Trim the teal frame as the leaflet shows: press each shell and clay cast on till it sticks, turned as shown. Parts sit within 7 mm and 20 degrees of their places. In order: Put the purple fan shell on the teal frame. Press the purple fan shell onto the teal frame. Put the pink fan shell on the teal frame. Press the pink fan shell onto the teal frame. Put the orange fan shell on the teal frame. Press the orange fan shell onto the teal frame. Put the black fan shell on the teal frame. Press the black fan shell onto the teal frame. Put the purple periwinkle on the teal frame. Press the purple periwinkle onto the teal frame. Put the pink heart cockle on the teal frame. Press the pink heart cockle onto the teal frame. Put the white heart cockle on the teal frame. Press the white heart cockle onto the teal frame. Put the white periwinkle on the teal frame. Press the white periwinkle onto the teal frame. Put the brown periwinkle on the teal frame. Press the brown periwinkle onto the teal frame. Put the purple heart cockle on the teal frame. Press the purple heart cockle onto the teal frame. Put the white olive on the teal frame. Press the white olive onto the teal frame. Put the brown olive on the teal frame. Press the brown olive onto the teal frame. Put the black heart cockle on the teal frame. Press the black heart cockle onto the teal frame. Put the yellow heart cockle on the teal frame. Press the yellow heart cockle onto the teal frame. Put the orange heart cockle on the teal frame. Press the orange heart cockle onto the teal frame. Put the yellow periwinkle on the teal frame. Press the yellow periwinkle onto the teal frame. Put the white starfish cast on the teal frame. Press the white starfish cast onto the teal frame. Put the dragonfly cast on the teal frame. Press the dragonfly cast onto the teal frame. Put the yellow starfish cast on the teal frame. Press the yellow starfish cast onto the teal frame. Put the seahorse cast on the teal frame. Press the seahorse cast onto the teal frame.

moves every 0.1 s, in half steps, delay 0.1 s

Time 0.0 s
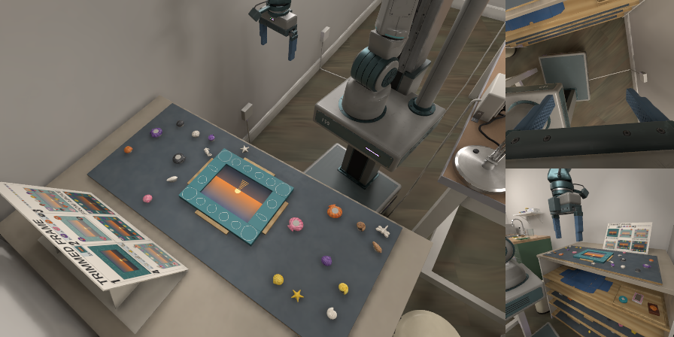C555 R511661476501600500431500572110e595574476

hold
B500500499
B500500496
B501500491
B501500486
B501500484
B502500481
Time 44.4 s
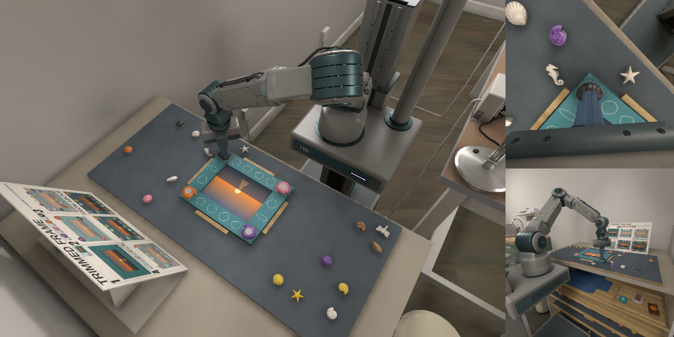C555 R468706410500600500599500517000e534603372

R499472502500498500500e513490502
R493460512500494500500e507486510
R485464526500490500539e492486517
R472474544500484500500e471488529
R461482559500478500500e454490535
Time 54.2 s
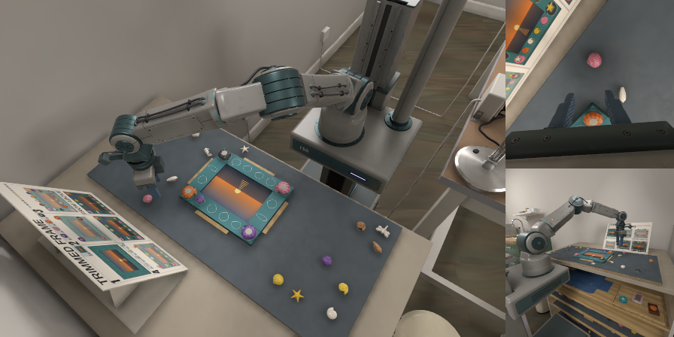C555 R420698372500600500479500598046e506618379

R455526504499478502500
R476520502
hold
hold
R501500498500500500500
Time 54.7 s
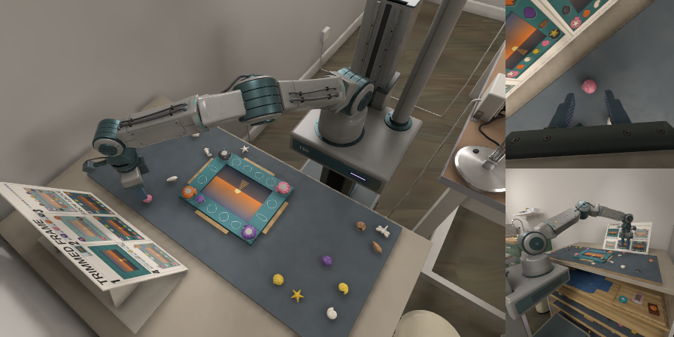C555 R410702373500600500464500593046e496626383

hold
hold
R502528501
R503556500
R502562497
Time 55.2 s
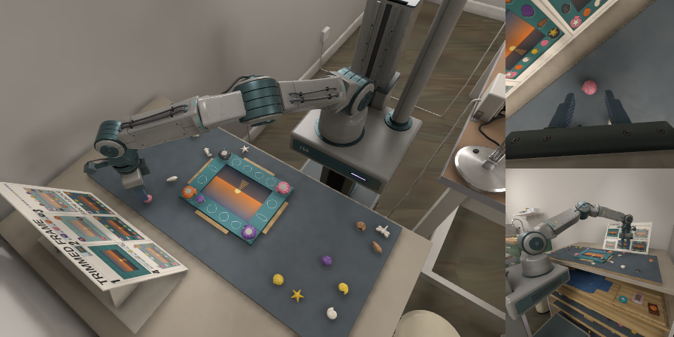C555 R411705373500600500464500593046e496626383

R501542498
R500520500
R500510500
hold
hold
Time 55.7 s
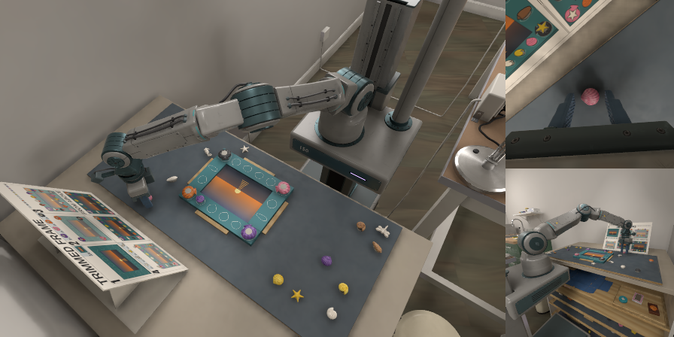C555 R411713372500600500464500593046e495630381

R502498501500502500460
R500500500500502500460
R500500500500500500469
hold
hold
hold
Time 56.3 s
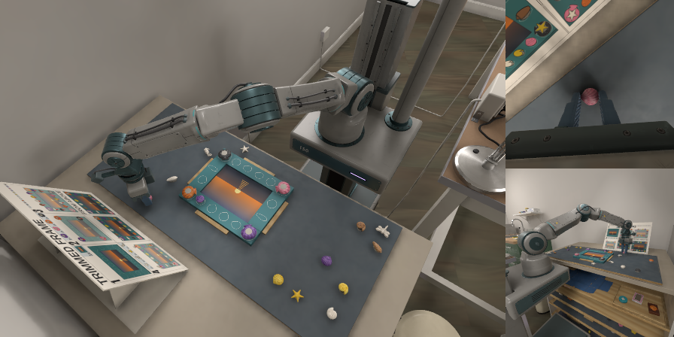C555 R411713372500600500464500593027e495630381

R500480500
R503460502
R515442506500506500500e522468497
R530438513500512500500
R550446523500522500500
R569460534501530498500
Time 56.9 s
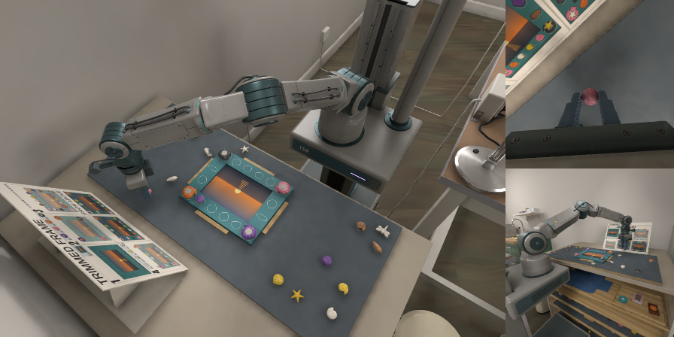C555 R413703373500600500468500595027e499623381

R589476541501538498500
R599488544501542498500e581434488
R604496548501544498500e582440491
R606500549501544498500e578446496
R606500549501544498500e576448502
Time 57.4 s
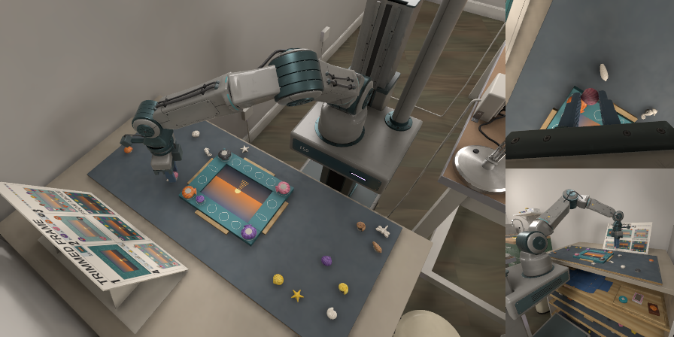C555 R435697384499600500499500600027e517606379

R606500549501544498500e575452506
R604502548501544498500e573456512
R603502549501544498500e572460514
R598500546501542498500e568464516
R587500540500538500500e561470515
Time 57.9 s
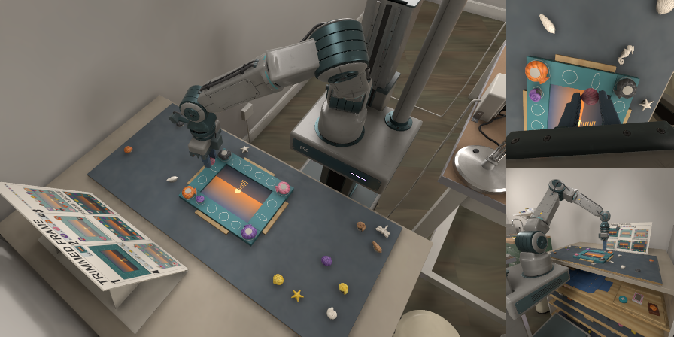C555 R461697396499600500537500593027e537594382

R569502531500530500500e548480513
R549502524501522498500
R526500512501512498500
hold
R500500500
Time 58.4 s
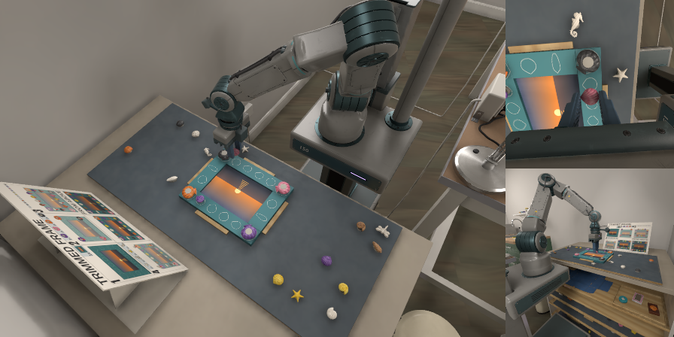C555 R477697403500600500558500582027e548589385

R499500502
hold
R499512502500500500509
R497538500
R497554500
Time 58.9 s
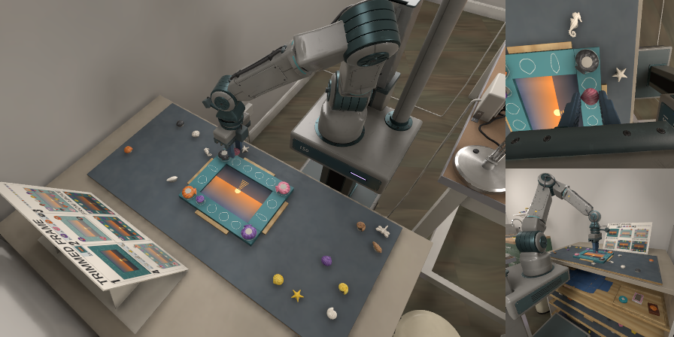C555 R477698404500600500558500581028e547589385

R497552500
R500538500498502499509
R500526500
R500516500500500500500
R500508500500500503509
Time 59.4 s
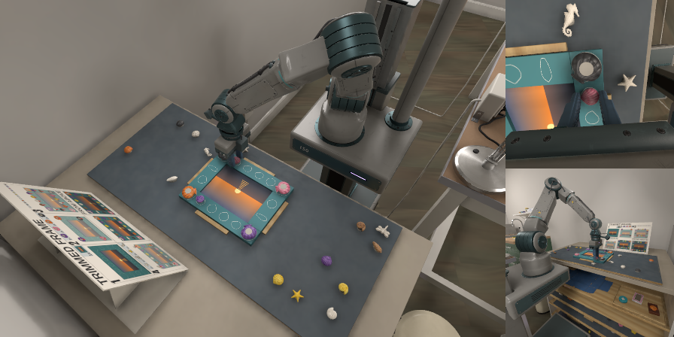C555 R477709404501600500559500581029e540593382

R500506500500500500510
R500502500500500500508
hold
hold
R500500500
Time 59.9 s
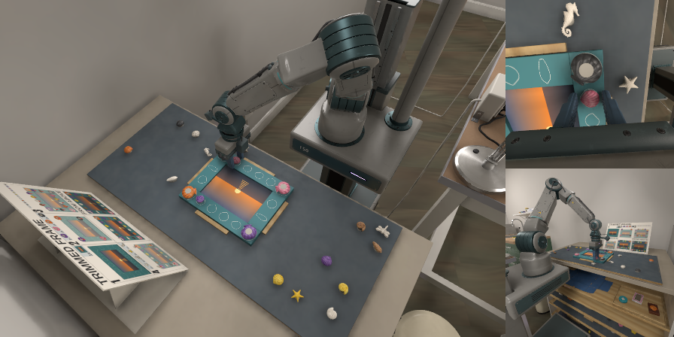C555 R477710404500600500559500581037e540593382

hold
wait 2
R500482500
R500466500
R500468500
R500484500500500500463
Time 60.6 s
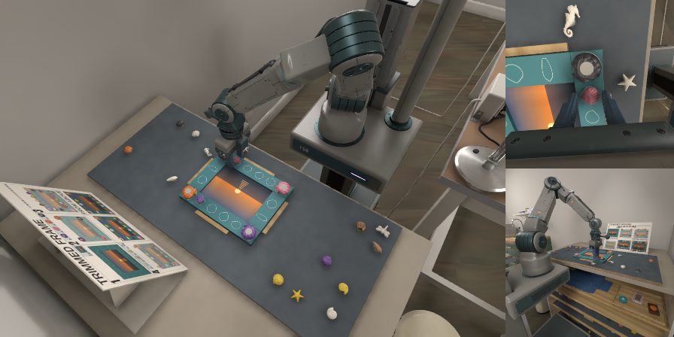C555 R477708404500600500559500581037e542592383

R498498499
R500504500
R500508500
R500510500
R500510500
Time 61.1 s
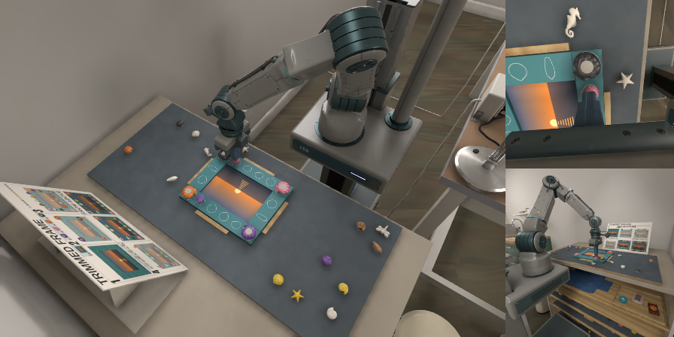C555 R477705404500600500559500581000e542591383

R500510500
R500508500e496508492
hold
hold
hold
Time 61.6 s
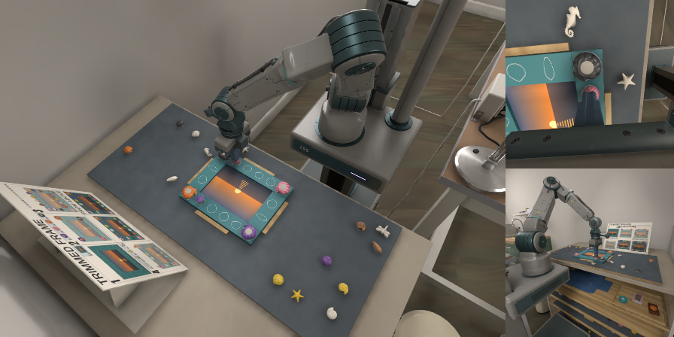C555 R477706404500600500559500581000e542592382

R500490500
R498472503
R489462512500502500500
R478464523500504500540
R460474537500508500540
